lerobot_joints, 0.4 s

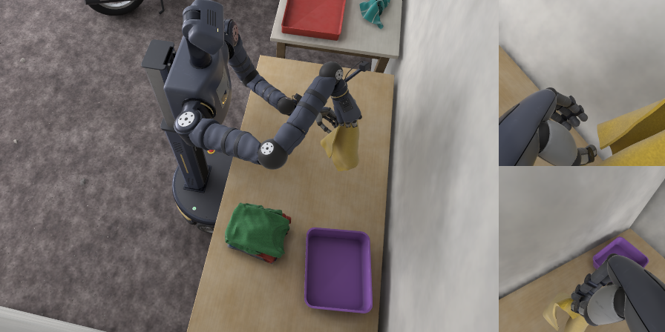R joints 108 22 -81 85 72 -104 123, 613 -77 1222, 22 34 -91, 54 -82 -17, 0, tips 15 37 125, 21 50 125, 3 52 126, -13 47 122, -27 49 110. L joints 13 12 -41 113 -37 -52 133, 573 15 996, 72 -67 -18, -69 -73 0, 36, tips 15 -21 124, 21 -73 126, 4 -73 125, -13 -73 122, -28 -75 109. Torso joints 720. Base. Camera 441 -902 2382, -11 44 -89, 98 20 -2
{"right_j1.pos": 108.2, "right_j2.pos": 21.8, "right_j3.pos": -81.3, "right_j4.pos": 85.1, "right_j5.pos": 71.5, "right_j6.pos": -104.1, "right_j7.pos": 123.1, "right_grip.pos": 0, "right_thumb_x.pos": 14.6, "right_thumb_y.pos": 37.0, "right_thumb_z.pos": 124.9, "right_index_x.pos": 21.0, "right_index_y.pos": 49.5, "right_index_z.pos": 125.4, "right_middle_x.pos": 3.5, "right_middle_y.pos": 51.7, "right_middle_z.pos": 126.1, "right_ring_x.pos": -12.8, "right_ring_y.pos": 47.4, "right_ring_z.pos": 121.8, "right_little_x.pos": -27.2, "right_little_y.pos": 48.8, "right_little_z.pos": 109.7, "left_j1.pos": 13.0, "left_j2.pos": 12.0, "left_j3.pos": -40.7, "left_j4.pos": 113.3, "left_j5.pos": -36.9, "left_j6.pos": -51.9, "left_j7.pos": 133.4, "left_grip.pos": 38, "left_thumb_x.pos": 14.6, "left_thumb_y.pos": -21.2, "left_thumb_z.pos": 124.3, "left_index_x.pos": 21.1, "left_index_y.pos": -72.7, "left_index_z.pos": 125.5, "left_middle_x.pos": 3.9, "left_middle_y.pos": -72.6, "left_middle_z.pos": 124.9, "left_ring_x.pos": -12.7, "left_ring_y.pos": -72.8, "left_ring_z.pos": 121.9, "left_little_x.pos": -27.5, "left_little_y.pos": -74.9, "left_little_z.pos": 109.3, "t1.pos": 719.6, "forward.pos": 0.0, "left.pos": 0.0, "turn_left.pos": 0.0}

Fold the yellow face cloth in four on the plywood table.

{"right_j1.pos": 108.2, "right_j2.pos": 21.8, "right_j3.pos": -81.3, "right_j4.pos": 85.1, "right_j5.pos": 71.6, "right_j6.pos": -104.2, "right_j7.pos": 123.1, "right_grip.pos": 0, "right_thumb_x.pos": 19.4, "right_thumb_y.pos": 74.2, "right_thumb_z.pos": 105.3, "right_index_x.pos": 18.8, "right_index_y.pos": 28.6, "right_index_z.pos": 115.0, "right_middle_x.pos": 4.8, "right_middle_y.pos": 40.3, "right_middle_z.pos": 120.0, "right_ring_x.pos": -12.8, "right_ring_y.pos": 48.0, "right_ring_z.pos": 121.7, "right_little_x.pos": -27.1, "right_little_y.pos": 49.7, "right_little_z.pos": 109.6, "left_j1.pos": 17.8, "left_j2.pos": 11.2, "left_j3.pos": -43.5, "left_j4.pos": 109.0, "left_j5.pos": -37.0, "left_j6.pos": -53.1, "left_j7.pos": 136.6, "left_grip.pos": 38, "left_thumb_x.pos": 14.7, "left_thumb_y.pos": -20.9, "left_thumb_z.pos": 124.4, "left_index_x.pos": 21.0, "left_index_y.pos": -72.5, "left_index_z.pos": 124.8, "left_middle_x.pos": 3.9, "left_middle_y.pos": -72.7, "left_middle_z.pos": 124.8, "left_ring_x.pos": -12.7, "left_ring_y.pos": -72.6, "left_ring_z.pos": 121.9, "left_little_x.pos": -27.5, "left_little_y.pos": -74.8, "left_little_z.pos": 109.3, "t1.pos": 719.5, "forward.pos": 0.0, "left.pos": 0.0, "turn_left.pos": 0.0}
